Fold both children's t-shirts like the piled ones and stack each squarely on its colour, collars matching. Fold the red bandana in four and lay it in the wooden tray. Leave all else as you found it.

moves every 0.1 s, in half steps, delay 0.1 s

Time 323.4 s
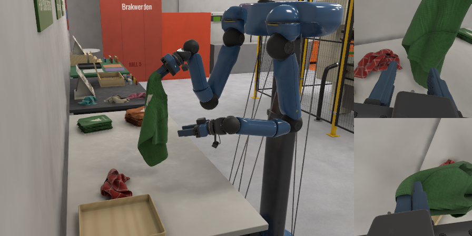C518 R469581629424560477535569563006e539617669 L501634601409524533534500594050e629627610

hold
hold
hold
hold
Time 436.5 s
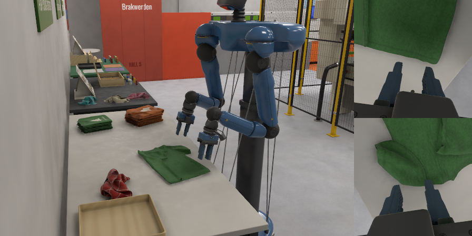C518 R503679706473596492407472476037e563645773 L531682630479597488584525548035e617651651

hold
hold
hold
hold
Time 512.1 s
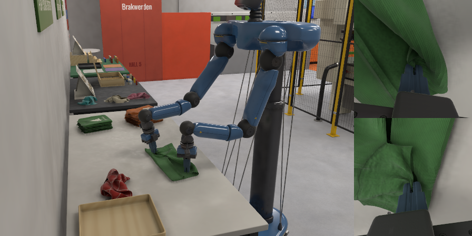C518 R465697685518597516430524433003e519630721 L510701633500600500598500480003e587650653

L504492499501494502500
L508486499499490503500
L512480498499486503500
L514476497501484502500
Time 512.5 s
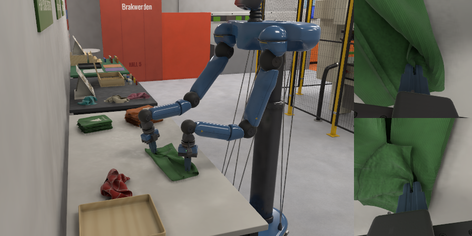C518 R465697685518597516430524433003e519630721 L511699633499600500599501486003e588651653

L515478499501482502500
L517482500501482502500
L519484499501482502500
L523486498499480503500
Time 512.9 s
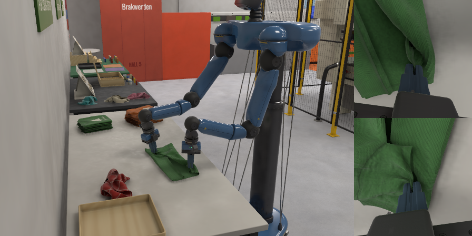C518 R465697685518597516430524433003e519630721 L515695633497600500600503500003e592651653

L528488500499478503500
L533490502500476504500
L537490503500474504500
L537492503499474503500
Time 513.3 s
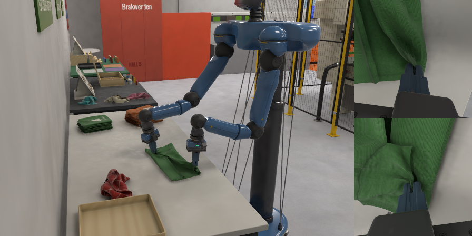C518 R465697685518597516430524433003e519630721 L521692633494600499598506517003e598653655

L533494502499476503500
L523496500501478502500
L513498495500480500500
L501502491502488495500
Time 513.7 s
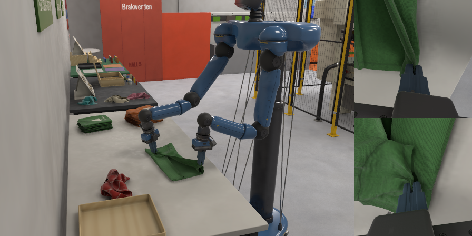C518 R465697685518597516430524433003e519630721 L527691633493600497594508534003e605654657

L492506490503494492500
L485508489505496490500
L480510488504496488500
L478510487505498490500
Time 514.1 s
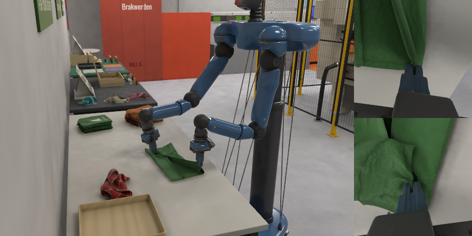C518 R465697685518597516430524433003e519630721 L525692631499600500592501539003e601653655

L480512486505498490500
L482512488504498488500
L483512489506500487500
L484514491506500487500
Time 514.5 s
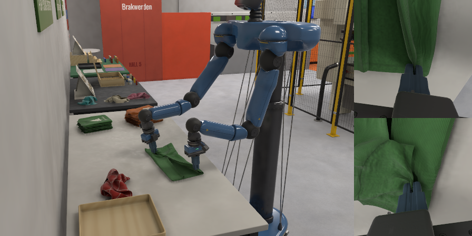C518 R465697685518597516430524433003e519630721 L521695628508600503591491540003e592651652

L486514492506500487500
L486514492506500487500
L486514492506500487500
L490510495503500490500
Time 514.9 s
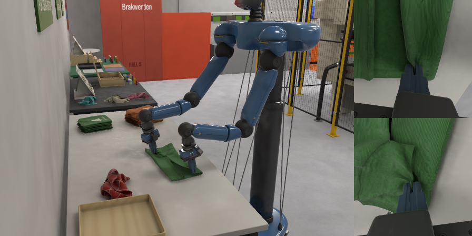C518 R465697685518597516430524433003e519630721 L517699626518598508590480539003e583648648

L495506498502500495500
hold
L500500500
hold
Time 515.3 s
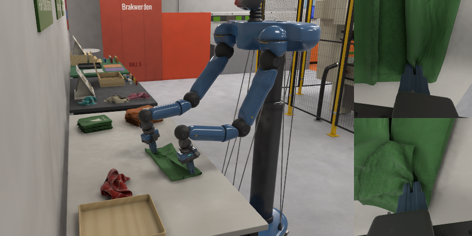C518 R465697685518597516430524433003e519630721 L516700626522597510589476539003e579647647

hold
hold
R500500500499498503511 L499498498500500500511
R500498500497498503500 L497498499499500503500
R499498498497500503513 L497496499497498503514
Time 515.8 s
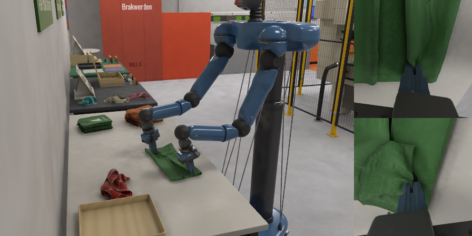C518 R465697685517597516430524433003e519630722 L516700625522597509589476539003e579647647

R499498498497500503500 L497496499497498503500
R499500496497500503504 L497498497500500504512
R497500497497500503500 L494500496498500505500
R494500496496500506500 L492500495498500505500
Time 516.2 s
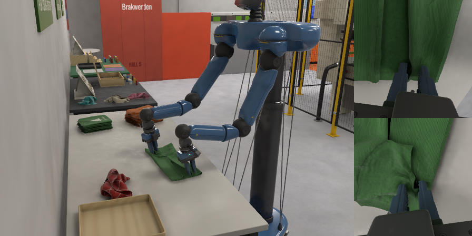C518 R464697684515598514429520432020e520632723 L515699625519598508589480540020e580647647

R493500494496500506500 L489500494497500508500
R493502492496500506500 L486498491497500508500
R490502491495500504500 L483500489497500508500
R490502491495500504503 L480500488497500508503
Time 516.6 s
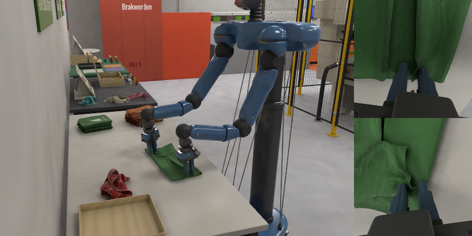C518 R463697683511599511429515431020e521633723 L513699623514599506590485540020e580647647

R490500491494500507500 L480500488497500508500
R493500492494500507500 L481500490497500508500
R496496495496498506500 L484496493497500508500
R496492495496498506500 L488492496497498508500
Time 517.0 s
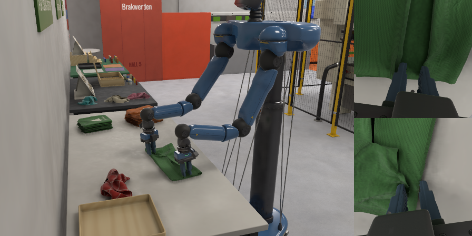C518 R461697681507600507428510431023e522633723 L509700621508600503591491541023e579647646

R496482495493498505500 L489486498498496505500
R495474498493496505500 L489480500498496505500
R495472498496496506500 L489476500498498505500
R497474497495498504503 L492478501498498505503
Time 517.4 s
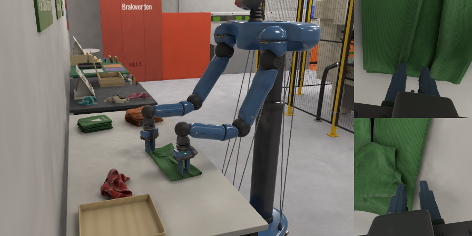C518 R460694680503600503430504429023e523635725 L506697620503600501590496543023e579647647

R498478494497494503500 L494480502498492505503
R498482494499490503500 L498482505500484504500
R499484492500488500500 L497484508503478503500
R500486489500486500504 L495486510503476503500
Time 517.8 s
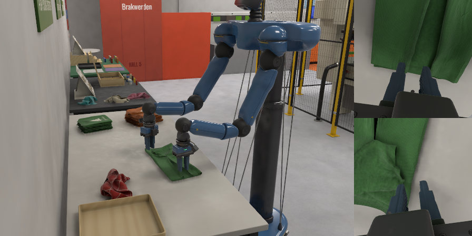C518 R459689679500600500433500426024e524635725 L505692621500600500587500549026e579647647

R501488485500484500500 L495486510503474501500
R504488481502484499500 L497486514503474501500
R505488479502484499500 L494484517503476503500
R504490477500484500500 L494486517503476503503
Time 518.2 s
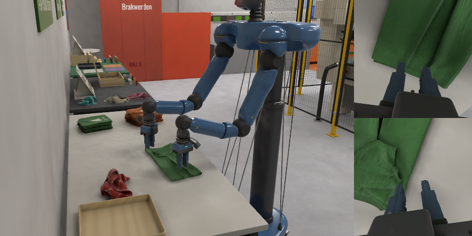C518 R459686676500600501442501419028e523634723 L503689623498600502576500564026e579647647

R506490476500486500500 L494488517503474501500
R506490472502486499503 L493488520503474501504
R507490467502484499500 L492488524503474503500
R509492467500484500504 L490488525503474503500
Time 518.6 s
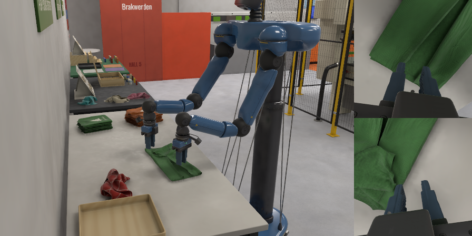C518 R460684670500600502452502412028e522631719 L502686627496600504563500578029e579647648

R510494464500484500500 L491488527505476502500
R510492460500486500500 L491488527505476502503
R510494460502486499500 L492490529503474503500
R511496457502484499500 L493492531503474501500
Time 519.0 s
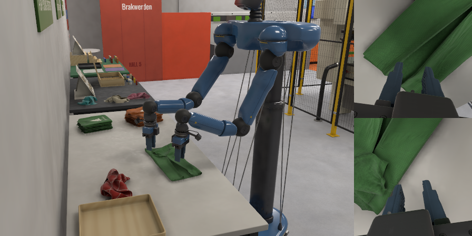C518 R462683662500600502462502407032e521628714 L500684633493600506547498589033e579647650

R511496457500484500500 L493492531503476501500
R511496457500486500503 L490492530503478503500
R509498469499490498500 L494494524503482501500
R505498481 L498498516503490501500
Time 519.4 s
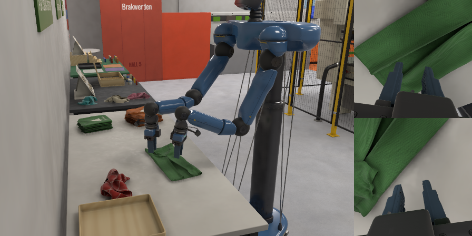C518 R465682653500600504473503404032e521622708 L498682640490599506529497596033e579647652

R501498491500498500500 L498498507501496502500
L499500503500498500500
L500500500
hold
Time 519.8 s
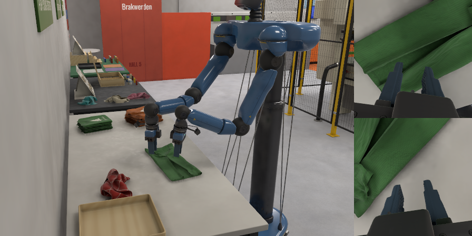C518 R465682650501600504476504403035e520620706 L497682642489599506524497597033e579647652

hold
hold
B500498503
B501494511
B502487523
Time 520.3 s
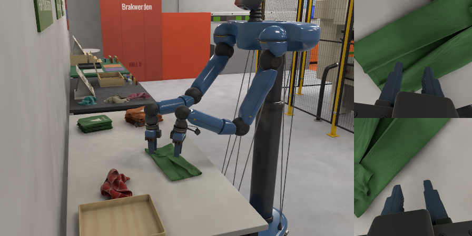C518 R466682650501600504477504403035e520620706 L498682641489599506523496597033e579647653

R501500502 B504480535
B505473546
B506468556
B508464564
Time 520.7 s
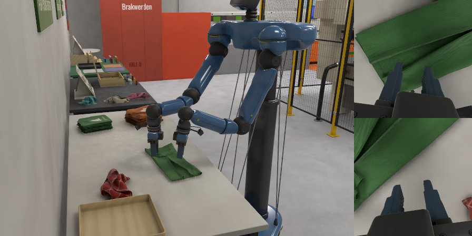C518 R469682641500600504488504401035e517620704 L502682637489599505512496599033e581647657

B509461570
B509459574
B509458576
B510458576
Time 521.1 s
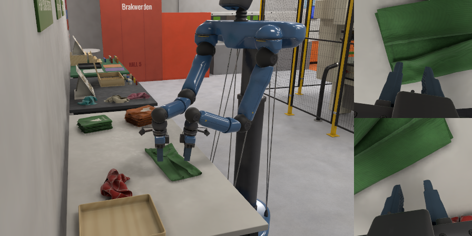C518 R477682627499600504510504401035e511620698 L510682629488599502490496599033e583647665

B509459574
B508461570
B508464563
B507469555
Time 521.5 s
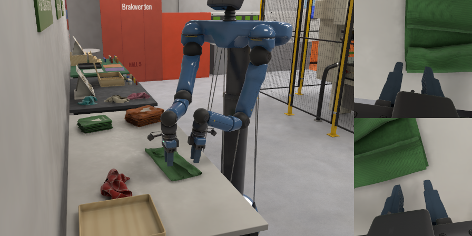C518 R489682614499600503531504405035e506620691 L520682624488599500468496595033e583647675

B505475546
B503481535
B502487523
B501494510
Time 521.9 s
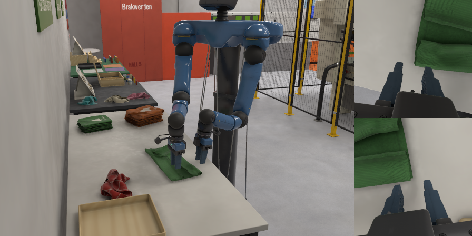C518 R496682608498600503543504410035e503620686 L526682622488599498457496590033e582647681

hold
hold
R499504503 L501504502
R496512506503500501500 L496512506502502499500
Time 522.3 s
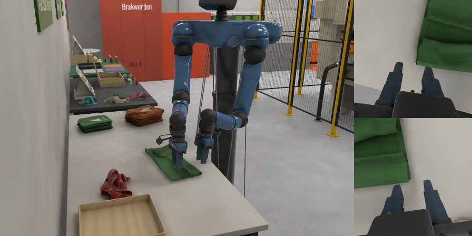C518 R497682607498600503544504410035e503620685 L527682621488599498456496590033e582647682

R492522512503502501500 L494520511504502499500
R489528515503504501500 L492528514506502500500
R489532517505504502500 L492532514506504500500
R492532514505502502500 L492532514506504500500
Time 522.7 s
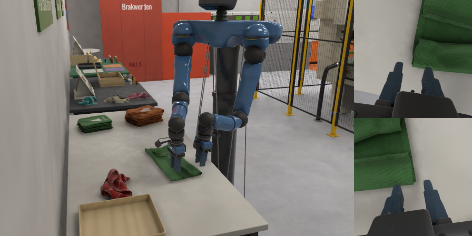C518 R495687610497600506542506410035e502621686 L526687624488599502457493590033e582647683

R494532511505502502500 L495532510506504500500
R495532508505502502500 L497532508506502500500
R498530505503502503500 L498530505506502498500
R499528503 L498530505
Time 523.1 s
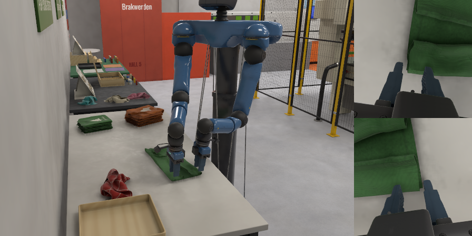C518 R494695612496599510541511409035e502620685 L524695626489599507459489591033e582647683

R499528503503500501500 L499528503502500499500
R499526503 L501526502502500499500
R500516500 L500518500502500499500
R500510500 L500510500
